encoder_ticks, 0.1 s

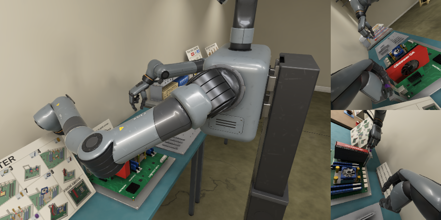R joints 27 71 -39 124 63 -53 12, 533 -186 209, 0 0 -100, 74 67 0, 7, tips 16 30 124, 25 63 125, 6 44 74, -13 40 67. L joints 45 47 -42 82 96 -75 -63, 592 163 151, 0 0 -100, 5 100 0, 17, tips 19 -30 123, 25 -65 125, 6 -62 123, -13 -42 59. Torso joints 777. Base. Camera -33 741 702, 37 -83 -43, -91 -41 0
2357,2853,1607,3454,2767,1450,2189,7,16,30,124,25,63,125,6,44,74,-13,40,67,2565,2583,1566,2986,3142,1200,1329,17,19,-30,123,25,-65,125,6,-62,123,-13,-42,59,777,0,0,2048

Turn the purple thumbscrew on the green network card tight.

2358,2852,1606,3453,2767,1449,2188,8,16,29,124,25,62,125,6,44,75,-13,41,66,2565,2584,1566,2987,3140,1200,1332,21,17,-28,123,25,-65,125,6,-65,125,-13,-41,64,777,0,0,2048
